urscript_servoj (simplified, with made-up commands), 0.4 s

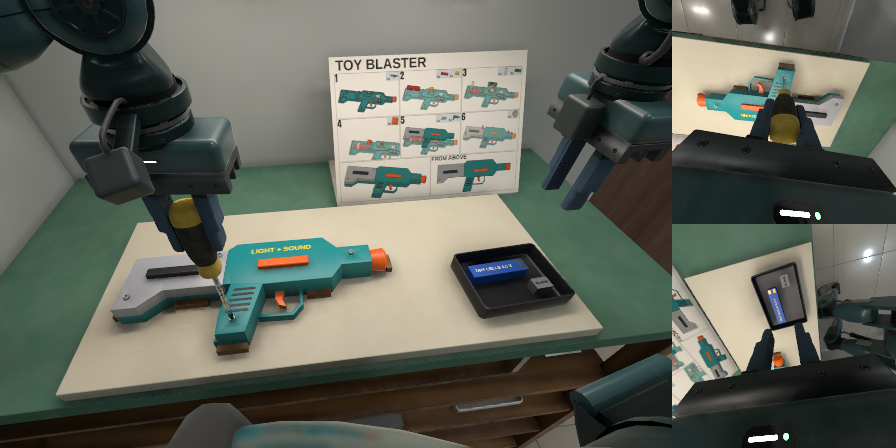R joints 96 88 -71 120 -76 112 -43, 316 -394 221, 0 0 -100, -98 20 0, 30. L joints 106 22 -84 106 108 -97 -113, 376 32 222, 0 0 -100, 31 95 0, 29. Torso joints 347. Base. Head -19 43. Camera 107 -27 460, 69 -24 -68, -33 -95 0
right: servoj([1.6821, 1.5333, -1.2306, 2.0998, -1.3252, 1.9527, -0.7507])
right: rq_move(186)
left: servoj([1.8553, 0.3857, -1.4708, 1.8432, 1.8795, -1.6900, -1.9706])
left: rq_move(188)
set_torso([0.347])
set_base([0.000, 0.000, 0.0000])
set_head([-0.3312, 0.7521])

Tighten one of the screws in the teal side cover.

right: servoj([1.6834, 1.5307, -1.2293, 2.0973, -1.3241, 1.9557, -0.7498])
left: servoj([1.8250, 0.3845, -1.4434, 1.8467, 1.8589, -1.7098, -2.3965])
left: rq_move(254)
set_torso([0.346])
set_base([0.000, 0.000, -0.0001])
